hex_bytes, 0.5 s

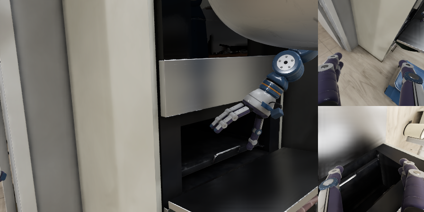R 206 225 721, -59 81 5, -76 -53 -39, 126, tips 0 -75 146, 12 74 147, -12 74 147. L -318 160 377, 21 60 77, 97 -3 -24, 126, tips 0 75 145, 12 -74 147, -12 -74 147. Camera 362, -1 18 98, 100 4 0

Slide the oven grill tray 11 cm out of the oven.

8AE6BC89A7D84F19B3000800800800800800800800800800800800800800800800000800800800800800800800800800
